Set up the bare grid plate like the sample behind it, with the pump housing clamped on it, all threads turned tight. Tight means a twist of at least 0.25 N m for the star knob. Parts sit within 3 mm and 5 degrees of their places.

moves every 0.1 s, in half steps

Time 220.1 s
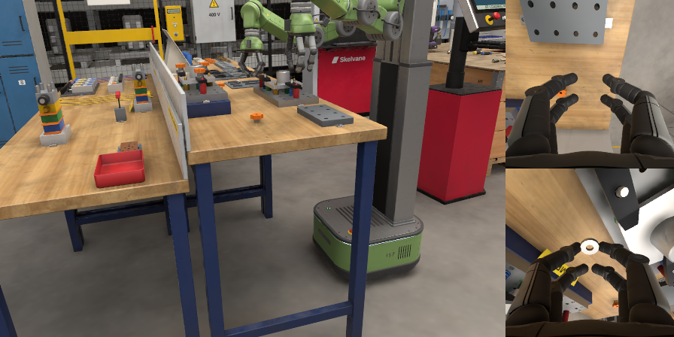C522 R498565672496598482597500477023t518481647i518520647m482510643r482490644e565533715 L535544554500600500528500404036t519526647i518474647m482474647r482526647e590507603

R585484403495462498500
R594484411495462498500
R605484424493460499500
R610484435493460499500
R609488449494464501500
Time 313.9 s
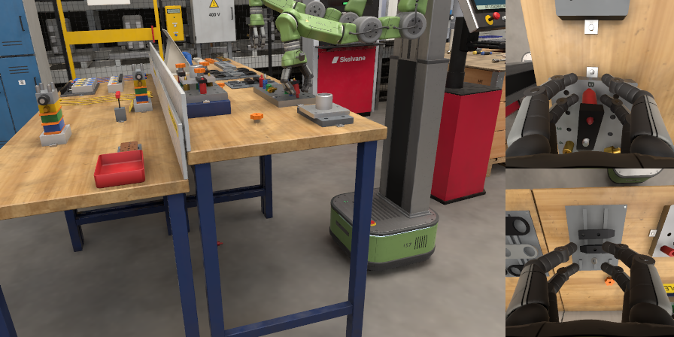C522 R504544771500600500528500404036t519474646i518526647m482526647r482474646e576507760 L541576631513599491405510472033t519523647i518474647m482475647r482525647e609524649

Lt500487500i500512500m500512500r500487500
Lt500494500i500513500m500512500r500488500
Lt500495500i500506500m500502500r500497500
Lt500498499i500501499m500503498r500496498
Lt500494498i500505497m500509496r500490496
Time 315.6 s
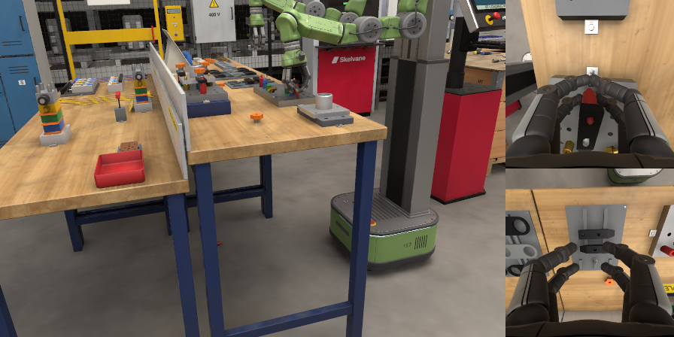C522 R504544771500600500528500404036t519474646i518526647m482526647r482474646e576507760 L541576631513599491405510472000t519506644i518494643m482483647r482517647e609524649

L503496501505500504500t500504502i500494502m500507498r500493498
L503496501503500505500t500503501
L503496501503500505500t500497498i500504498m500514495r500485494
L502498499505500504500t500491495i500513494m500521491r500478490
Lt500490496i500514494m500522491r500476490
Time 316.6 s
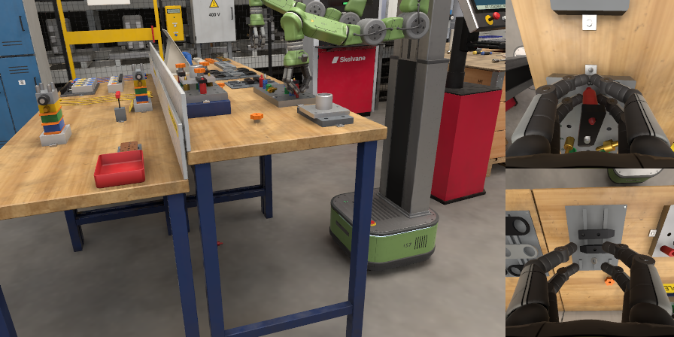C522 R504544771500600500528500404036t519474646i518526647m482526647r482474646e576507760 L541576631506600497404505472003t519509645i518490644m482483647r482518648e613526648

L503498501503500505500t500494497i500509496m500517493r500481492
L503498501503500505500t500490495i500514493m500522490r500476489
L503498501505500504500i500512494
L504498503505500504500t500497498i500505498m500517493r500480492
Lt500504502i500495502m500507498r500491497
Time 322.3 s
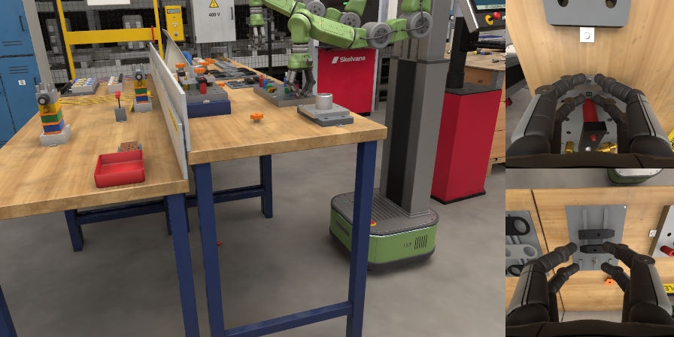C522 R504544771500600500528500404036t519474646i518526647m482526647r482474646e576507760 L543578625500600501404500473011t519514647i518486647m482486647r482514646e617530646

L500498504
L502498504
L502498504
L503500505
L500500504
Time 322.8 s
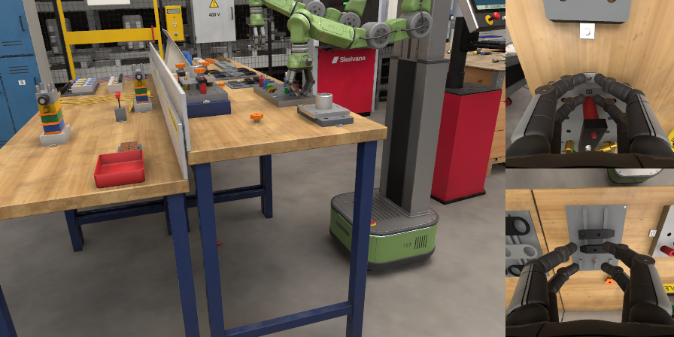C522 R504544771500600500528500404036t519474646i518526647m482526647r482474646e576507760 L543578627500600500404500473011t519514647i518486647m482486647r482514646e616530646

L500498504
L500498504
hold
L502500504
L502498504
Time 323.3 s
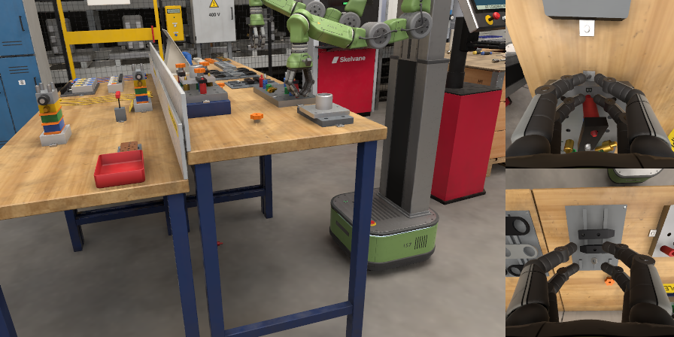C522 R504544771500600500528500404036t519474646i518526647m482526647r482474646e576507760 L542578628500600500404500472011t519514647i518486647m482486647r482514646e616530646

L502498504
Lm500501499
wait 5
Lm500502500
L502500504r500498500
L501500506
hold
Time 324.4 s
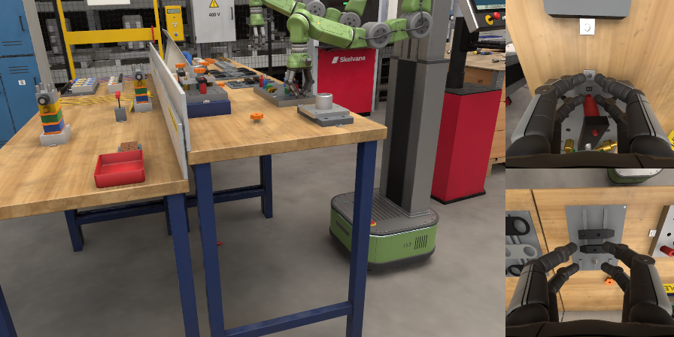C522 R504544771500600500528500404036t519474646i518526647m482526647r482474646e576507760 L542578628500600500404500472012t519514647i518486647m482486647r482515647e616530647

L501498506
L499498507
Lr500497499
L501500506r500496499
L501500506m500503499
hold
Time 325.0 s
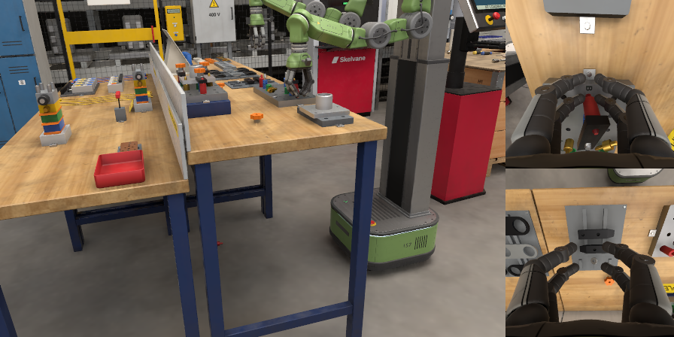C522 R504544771500600500528500404036t519474646i518526647m482526647r482474646e576507760 L542578628500600500404500472012t519514647i518486647m482485647r482516647e616530647

Lr500495498
L501498506
hold
Lr500494498
Lm500504499
hold
Lr500493497
Lm500504498
hold
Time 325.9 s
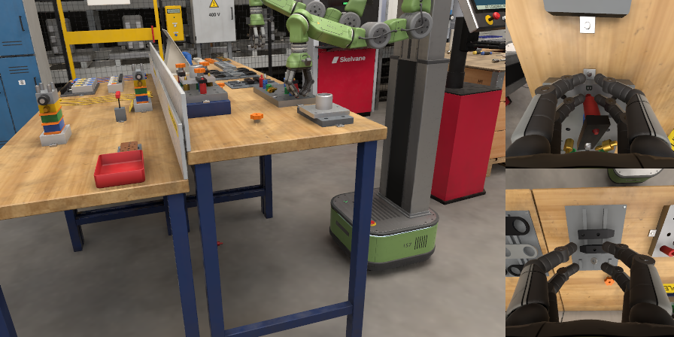C522 R504544771500600500528500404036t519474646i518526647m482526647r482474646e576507760 L542578629500600500404500472012t519514647i518486647m482486647r482516647e616530647

L501498502r500492497
L503498496
L507496487t500505500i500494500m500498499r500498498
L509492478t500511500i500489500m500491499r500505498
L508488476499502498500t500513500i500487500m500486500r500512499
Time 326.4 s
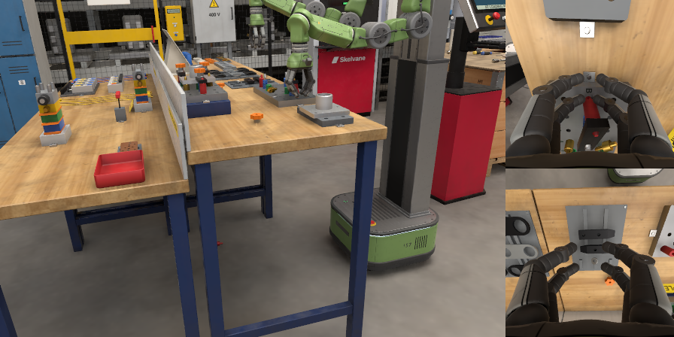C522 R504544772500600500528500404036t519474646i518526647m482526647r482474646e576507760 L543578626500600501404500472022t519519647i518482647m482484645r482514645e616529646

L505486479498504496500m500489501r500513501
L502484486495504496500r500509502
L497482495493506495500m500497501
L492482502492508493500r500502501
L493482504493510490500
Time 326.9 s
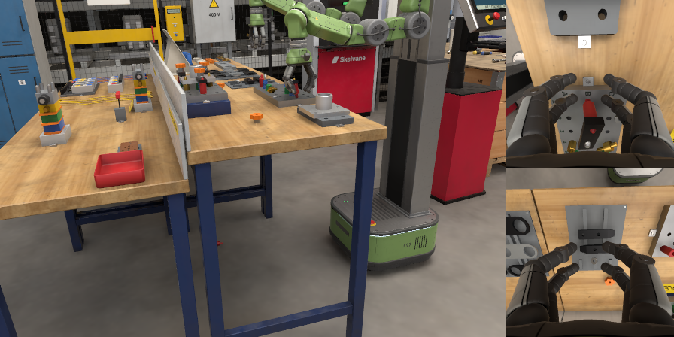C522 R504544771500600500528500404036t519474646i518526647m482526647r482474646e576507760 L542574623504600496403503477040t519528647i518472647m482472647r482527647e613526645

L493480504493510490500r500501500
L492480502491508491500
L492480502492508493500
L493480504494508492500
L496484502494508492500
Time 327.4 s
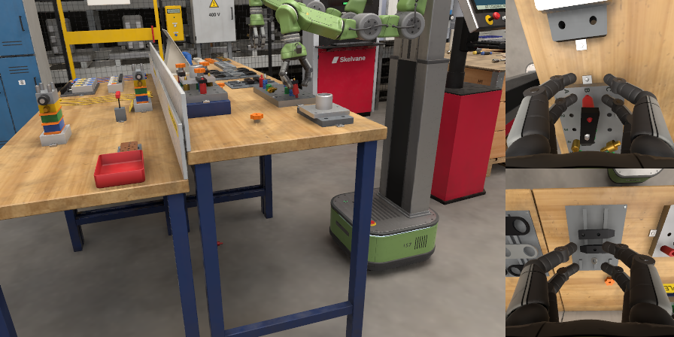C522 R504544771500600500528500404036t519474646i518526647m482526647r482474646e576507760 L540569624512599488402510485040t519528647i518472647m482472647r482528647e607521647

L496488502495506494500
L498490501495504496500e487484502
L499492498496502497500e492486502
L502494499
L502498499500502500500
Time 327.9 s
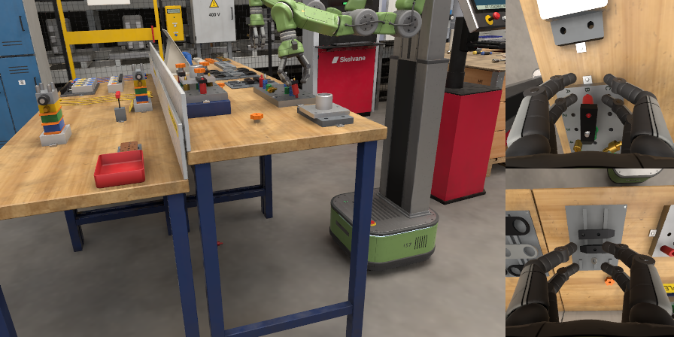C522 R504544771500600500528500404036t519474646i518526647m482526647r482474646e576506760 L539566624516598484402514488040t519528647i518472647m482472647r482528647e604518647

L502496499500502500500
hold
hold
hold
L500498513499500498500
L498498528498502496500
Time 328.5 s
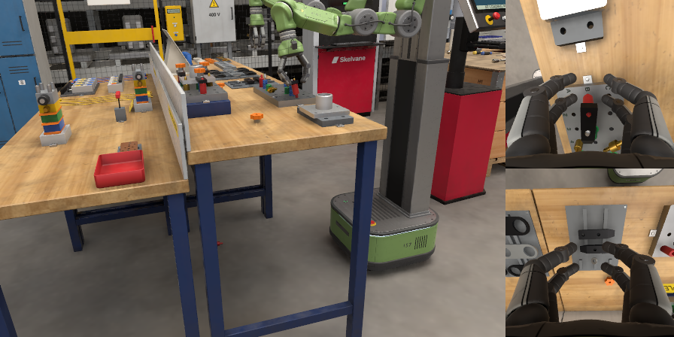C522 R504544771500600500528500404036t519474646i518526647m482526647r482474646e576506760 L538566625516597484402515489040t519528647i518472647m482472647r482528647e604517648

L499502537
L499504541
L499508543499500498500
L500508540
L500508540
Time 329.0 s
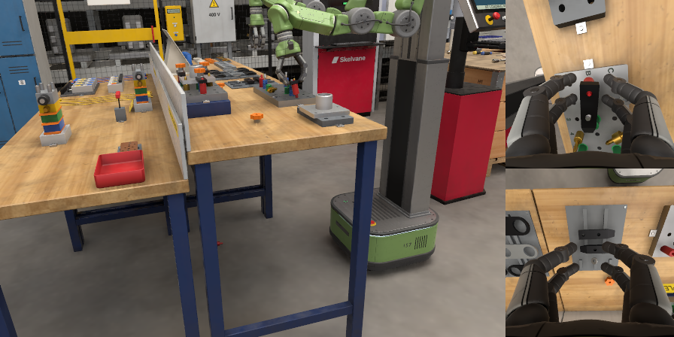C522 R504544771500600500528500404036t519474646i518526647m482526647r482474646e576506760 L537568636518597482402516489040t519528647i518472647m482472647r482528647e603516653

L500508540
L500508540
L500506536
L501506529
L502506521
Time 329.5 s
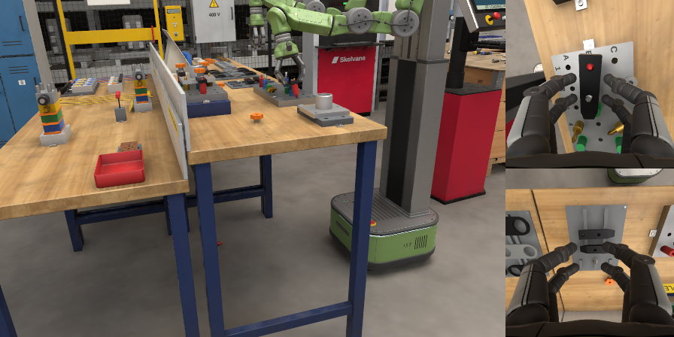C522 R504544772500600500528500404036t519474646i518526647m482526647r482474646e576506760 L537570646518597482402516489040t519528647i518472647m482472647r482528647e603516657

L503504510
L503500501501500502500
hold
hold
hold
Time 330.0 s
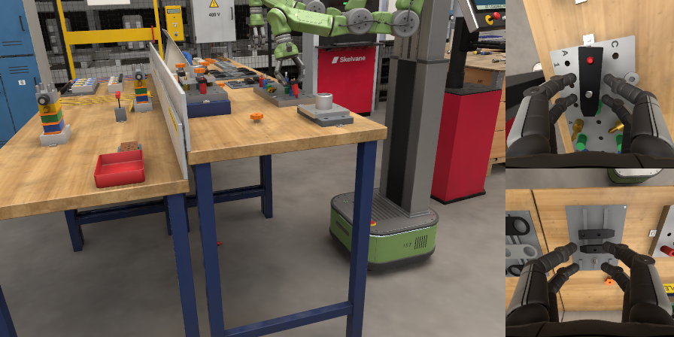C522 R504544771500600500528500404036t519474646i518526647m482526647r482474646e576506760 L537570647517597483402516489040t519528647i518472647m482472647r482528647e603517657

Lt500494500i500506500m500506500r500494500
Lt500488500i500512500m500512500r500488500
Lt500495498i500507498m500507498r500493498
Lt500485494i500522492m500521492r500479492
Lt500475488i500536481m500535482r500465482
